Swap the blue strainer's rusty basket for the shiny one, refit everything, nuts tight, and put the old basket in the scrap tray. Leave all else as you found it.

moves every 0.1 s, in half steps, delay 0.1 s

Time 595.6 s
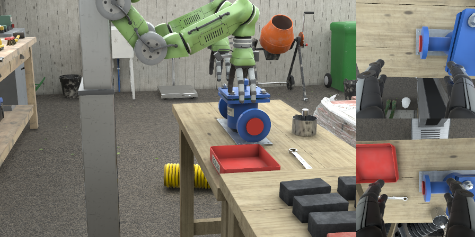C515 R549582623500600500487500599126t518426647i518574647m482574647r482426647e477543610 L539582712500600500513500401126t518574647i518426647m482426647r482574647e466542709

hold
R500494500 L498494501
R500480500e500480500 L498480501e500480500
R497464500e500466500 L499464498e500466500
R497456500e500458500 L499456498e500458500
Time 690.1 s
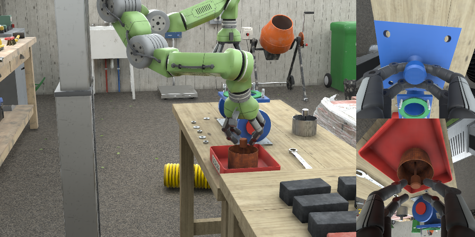C515 R546604579517589542407500538032t518476646i518524647m482524646r482476647e475544600 L550575730500600500599500513016t517514632i518483632m482495630r482505629e477531711

hold
R497476500
R497450500t500502500i500498500m500498500r500502500
R499426506500502500500i500495499m500496499r500505499
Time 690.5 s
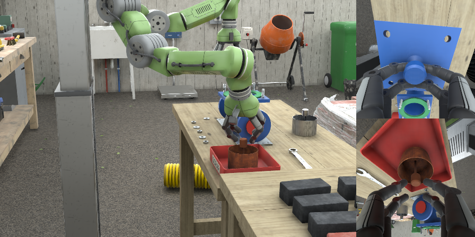C515 R547599579517589542408500538031t518476646i518523647m482523646r482476647e475543601 L550575730500600500599500513016t517514632i518483632m482495630r482505629e477531711

R505416518500506500500t500508498i500486496m500487496r500513496
R524440549500518500500t500501500i500497499m500498500r500502500
R541472579500528500500t500499501i500503501m500503501r500497501
R548492596503534500500i500507502
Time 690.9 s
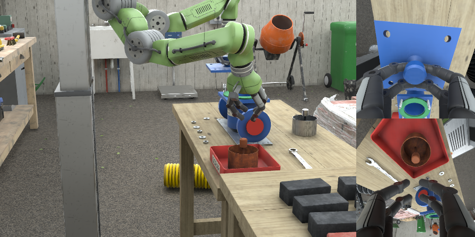C515 R552587588522590538413500549022t518479646i518517645m482518645r482482646e473542604 L549575730500600500599500513016t517514632i518483632m482495630r482505629e477531711

R551496598502536499500e484526516
R553500597502536499500e491516509 Le503496500
R555500596502534499500
R558498594503534498500
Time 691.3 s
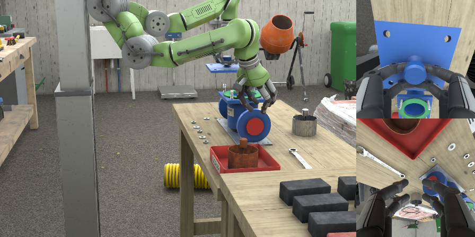C515 R564587609530590532428500569028t518478647i518521646m482522646r482479646e471546606 L550575730500600500599500513016t517514632i518483632m482495630r482505629e477531711

R561500591503532498500
R565500589502532499500
R568498587500530497500
R573498583500528497500
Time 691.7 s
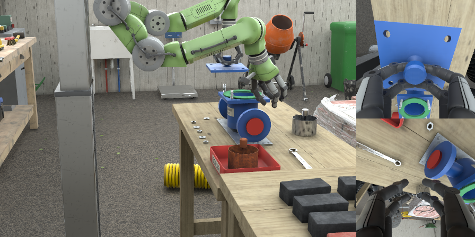C515 R578587628537590524446500584028t518478647i518521647m482522646r482479646e479547608 L550575730500600500599500513016t517514632i518483632m482495630r482505630e477531711

R574498582502528499500
R576498581502528499500
R577498578500528497500
R578498577500526497500
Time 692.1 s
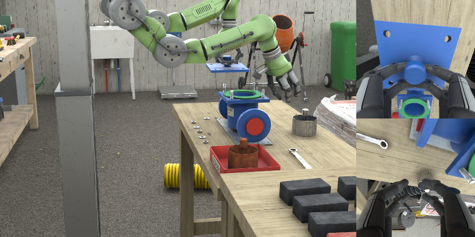C515 R595587645542590516464500593028t518478647i518521647m482522646r482479646e495544615 L550575730500600500599500513016t517514632i518483632m482495630r482505629e477531711

R578498577502526499500
R577496575502526499500
R572498572500524497500
R551508552500518497500
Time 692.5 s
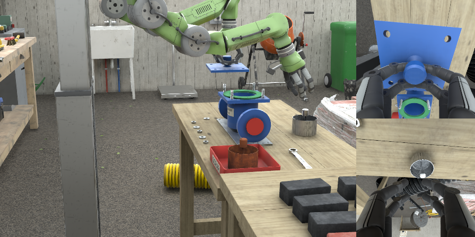C515 R612587662544589508481500598028t518478647i518521647m482522646r482479646e512536626 L550575730500600500599500513016t517514632i518483632m482495630r482505629e477531711

R528516529502512499500
R510512510
R500502500
Re504506502 Le507492500
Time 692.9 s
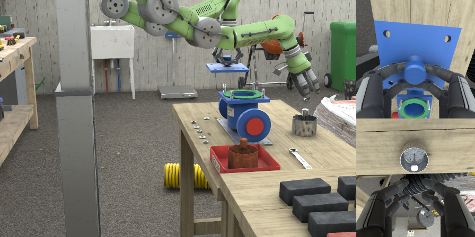C515 R616590666545589506487500599028t518478647i518522647m482522646r482479646e517533630 L550575730500600500599500513016t517514632i518483632m482495630r482505629e476531711

hold
R498498497
R499500498
R499516496
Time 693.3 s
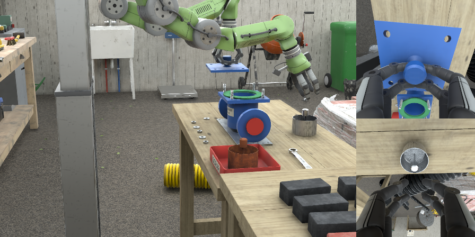C515 R616590666545589506487500599028t518478647i518521647m482522646r482479646e517534630 L550575730500600500599500513016t517514632i518483632m482495630r482505629e476531711

R499532496
R498544494
R498550494499500498500
R498544494
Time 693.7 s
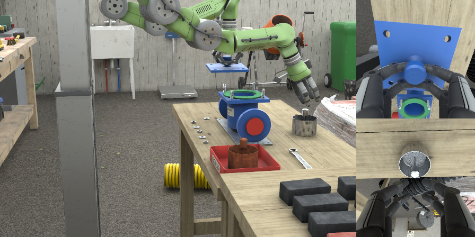C515 R617600666545589506487500599028t518478647i518521647m482522646r482479646e518535630 L550575730500600500599500513016t517514632i518483632m482495630r482505630e476531711

R496532498t500503500i500497500m500498500r500502500
R496516498t500506500i500495500m500496500r500504500
R496506498r500505500
Rt500505500i500495500m500496500r500505500
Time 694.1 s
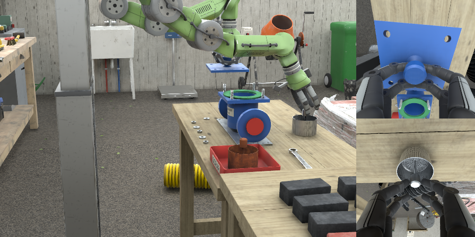C515 R617605666545589505487501599020t518482647i518518647m482519646r482482646e518535630 L550575730500600500599500513016t517514632i518483632m482495630r482505629e476531711

R495500496t500500499i500499500m500496500r500505500
Rm500496500r500504500
Rt500502499i500498499m500499500r500501500
Rt500511497i500486495m500490496r500511496
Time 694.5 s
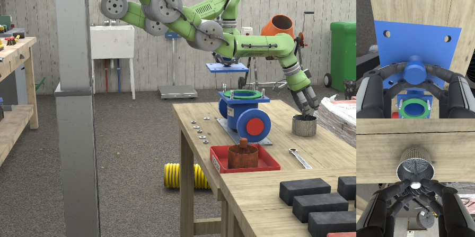C515 R617605666545589506487501599020t518482646i518518647m482515646r482486646e518535630 L550575730500600500599500513016t517514632i518483632m482495630r482505629e476531711

Rt500519493i500475489m500479490r500522489
Rt500524489i500467483m500472485r500528484
Rm500480488r500520488
R497494495t500522490m500481490r500518490
Rt500520491i500470485m500483491r500517491
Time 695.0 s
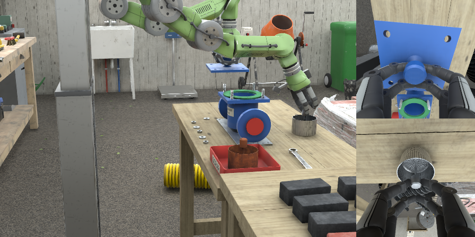C515 R617605666545589506487501599016t518485646i518517646m482506642r482496642e518535630 L550575730500600500599500513016t517514632i518483632m482495630r482505629e476531711

Ri500471486m500484492r500516491
Rt500519492m500485493r500515492
Rt500518492i500472487m500486493
Ri500473488r500514493
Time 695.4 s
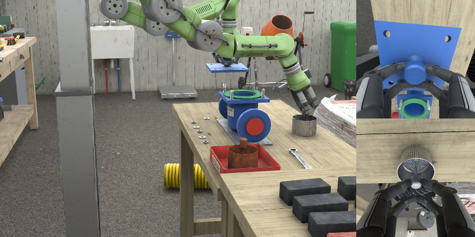C515 R617605665545589506487501599016t518485646i518517646m482506643r482495642e518536630 L550575730500600500599500513016t517514632i518483632m482495630r482505630e476531711

R495484496t500517493i500474489m500487494r500513494
R495462496i500475489m500488494r500512494
R496434498t500516493m500489495
R496408498i500477490m500490495r500511495
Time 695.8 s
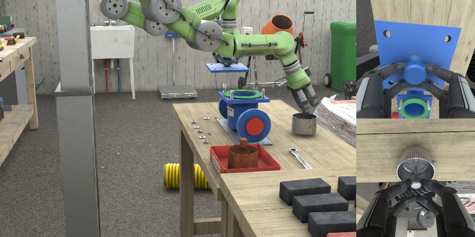C515 R617600665545589506487501599016t518485647i518517647m482506643r482495643e517535630 L550575730500600500599500513016t517514632i518483632m482495630r482505630e476531711

R496394498t500515493i500478490r500510495
R498388497t500514494i500478491m500491496r500509496
R491388497i500479491m500492496
R480390499
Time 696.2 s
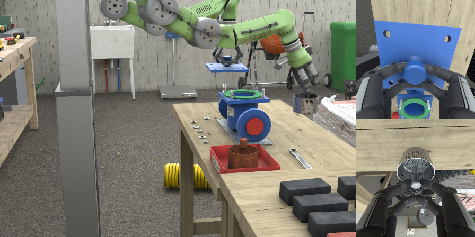C515 R616579665546589506486500599016t518485647i518517647m482506643r482495643e517532630 L550575730500600500599500513016t517514632i518483632m482495630r482505629e476531711

R461398500r500508496
R438412502
R416436505
R399460509
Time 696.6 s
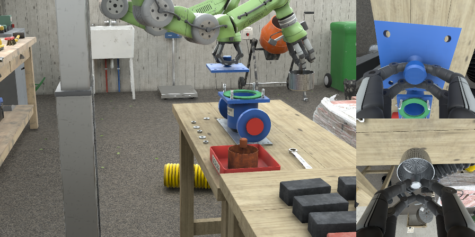C515 R607560666546589506486500599016t518485647i518517647m482506643r482495643e511531630 L550575730500600500599500513016t517514632i518483632m482495630r482505629e476531711

R391480508
R389492509
R389496509
R389498509
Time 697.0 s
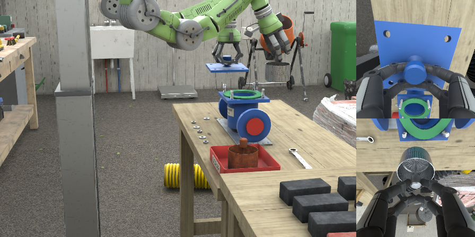C515 R585556669546589506486500599016t518485647i518517647m482506643r482495643e496537627 L549575730500600500599500513016t517514632i518483632m482495630r482505629e477531711

R394508508
R400524507
R423536505
R457544501
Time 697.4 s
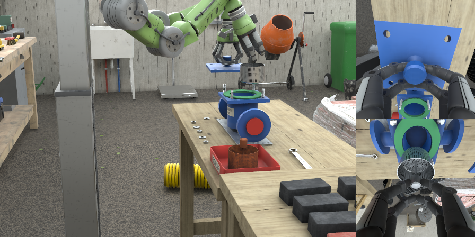C515 R564559671546589506486501599016t518485647i518517647m482506643r482495643e483542622 L550575730500600500599500513016t517514632i518483632m482495630r482505629e477531711

R482536498
R495516496501500502500
hold
hold
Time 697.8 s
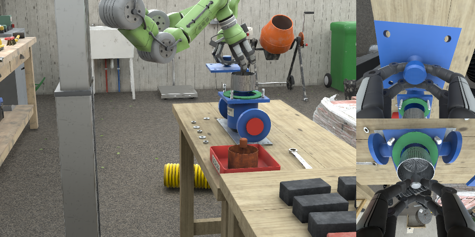C515 R561565672545589506487500599016t518485647i518517647m482506643r482495643e482544621 L550575730500600500599500513016t517514632i518483632m482495630r482505629e477531711

hold
hold
R495510496
R497522495
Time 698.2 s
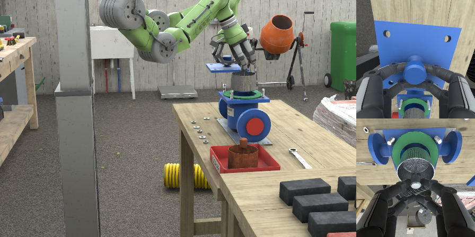C515 R561565672545589506487500599016t518485647i518517647m482506643r482495643e481544621 L550575730500600500599500513016t517514632i518483632m482495630r482505629e477531711

R499530496
R499532496
R497542495
R495550496
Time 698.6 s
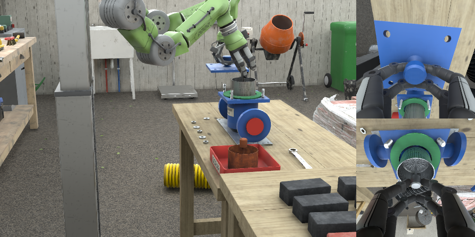C515 R561573671545589506487500599016t518485647i518517647m482506643r482495643e480547619 L550575730500600500599500513016t517514632i518483632m482495630r482505629e477531711

R495556496
R495556496
R497556495
R497550495
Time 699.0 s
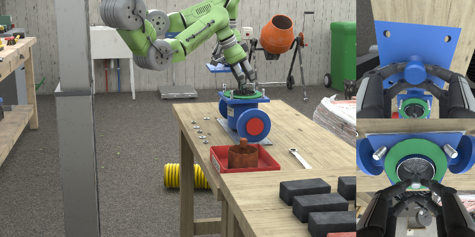C515 R561585671545589506487500599016t518485647i518517647m482506643r482495643e478550617 L550575730500600500599500513016t517514632i518483632m482495630r482505629e477531711

R496540498
R496528498
R496512498
hold
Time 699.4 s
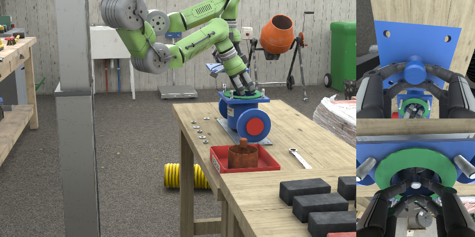C515 R561594671545589506487500599016t518485647i518517647m482506643r482495643e477552616 L550575730500600500599500513016t517514632i518483632m482495630r482505629e477531711

hold
hold
R498498497t500507497i500489496m500496498r500504498
Rt499500500i500499500m500499500r500501500
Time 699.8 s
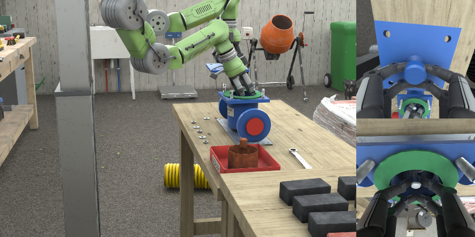C515 R561594671545589506486500599016t518485647i518517647m482507643r482495643e477552616 L550575730500600500599500513016t517514632i518483632m482495630r482505629e477531711

Rt500499500i500501500m500501500r500499500
Rt500499500i500502500m500502500r500498500
Rt500498500i500502500m500502500r500498500
Rt500498500i500502500m500503500r500497500
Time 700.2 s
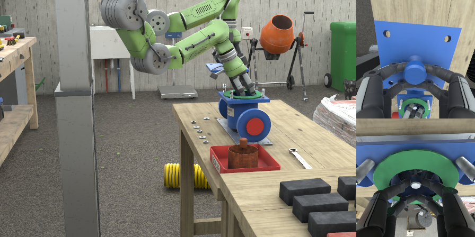C515 R561594671545589506487500599021t518482647i518519647m482509643r482493643e477552616 L550575730500600500599500513016t517514632i518483632m482495630r482505629e477531711

Rt500495500i500505500m500508502r500490502
Rt500497499i500503499m500510502r500488502
Ri500501499m500509502r500489502
Rm500506502
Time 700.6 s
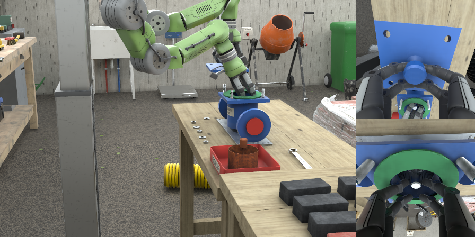C515 R561594671545589506486500599027t518478646i518521646m482518645r482482645e477552616 L550575730500600500599500513016t517514632i518483632m482495630r482505629e477531711

R496488498m500504501r500496501
R495468496
R498450497
R498438497
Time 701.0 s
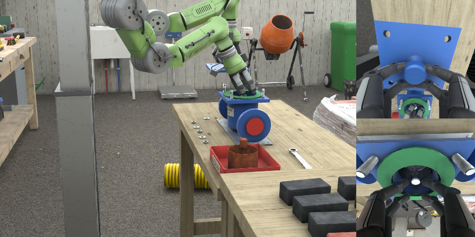C515 R561588671545589506486500599027t518478646i518522646m482521646r482479646e477551617 L550575730500600500599500513016t517514632i518483632m482495630r482505629e477531711

R491434487500492503500
R479440466497476507500
R465460439496456512500 L498482487
R454484417493440517500 L499472471503498500500
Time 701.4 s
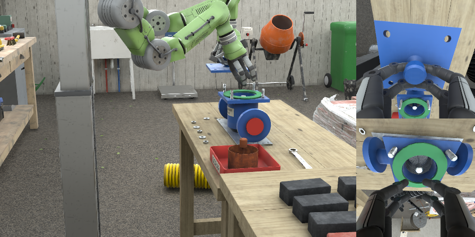C515 R557577665539591512470501595027t518478646i518522646m482521646r482478646e475548614 L550575729500600500599500513016t517514632i518483632m482495630r482505629e477531711

R448500407491432518500 L504472446
R445504407488428518500 L509482418503498500500
R445506407485428518500 L511494400
R446508408483428514500 L512496394502498499500
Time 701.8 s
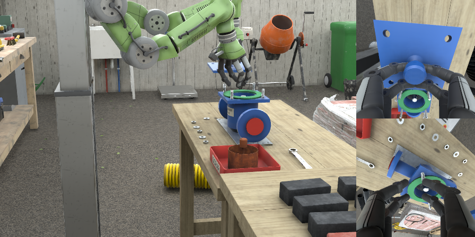C515 R546577646519596519427501568027t518478646i518522646m482521646r482478646e467544607 L552574714499600500599501514016t517514632i518483632m482495630r482505629e478531707

R446508408480428514500 L513496396502496499500
R443508411478428510500 L513494396
R443506411479428508500 L512494394500498500500
R444508412477430506500 L510494395500498500500
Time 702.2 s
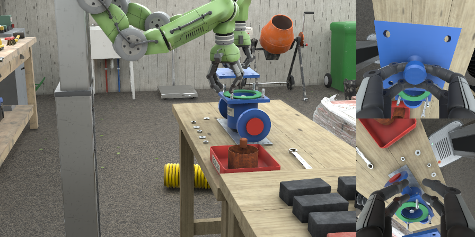C515 R535579628504599511402501522027t518478646i518522646m482522646r482478646e459537606 L555576692499600501599501516016t517514632i518483632m482495630r482505629e481533701

R450506425480440502500 L511496397502496499500e524496468
R461506444484454501500 L511496400e528494466
R476504466488472501500 L510494413
R487502485 L509492435500498500500
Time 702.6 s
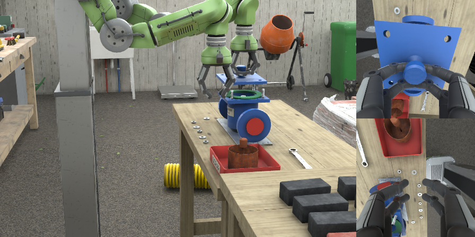C515 R527580615500600501401500488027t518478646i518522646m482521646r482478646e452532605 L558577671499600501598500518016t517514632i518483632m482495630r482505629e487533694

L504490463
R497498502500500500500 L501488487
hold
hold
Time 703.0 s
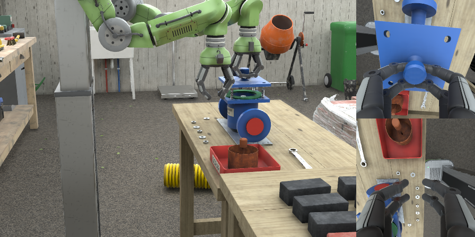C515 R527580615500600500401500487027t518478646i518522646m482521646r482478646e451532605 L559578666499600500598501519015t517514632i518483632m482495630r482505629e488533692

hold
hold
hold
R498500501 L498488504
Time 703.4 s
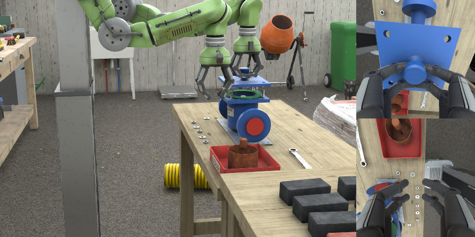C515 R527580615500600500401500487027t518478646i518522646m482521646r482478646e451532605 L559577666499600500598501519015t517514632i518483632m482495630r482505629e488533692

R497500502
hold
hold
hold
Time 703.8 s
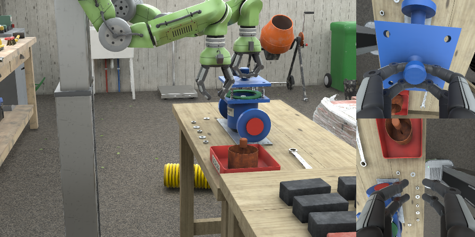C515 R527580615500600500401500487027t518478646i518522646m482521646r482478646e451532605 L559577667499600500598501519015t517514632i518483632m482495630r482505630e488533692

Rt500499501m500501501
Rt500492503i500508503m500508503r500492503
Rt500479505i500524505m500524505r500475505
Rt500459502i500541502m500540502r500459502
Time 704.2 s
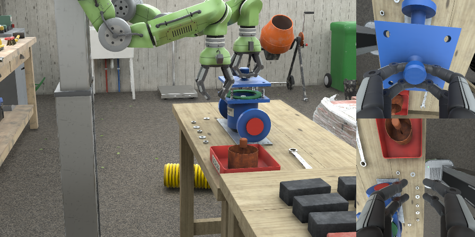C515 R527580615500600500401500487044t518470649i518530649m482530649r482470649e451532605 L559577667499600500598501519015t517514632i518483632m482495630r482505630e488533692

Rt500459498i500543497m500543497r500457497
Ri500531495m500531495r500469495
Rt500484496 Lr500477481
Lr500476481
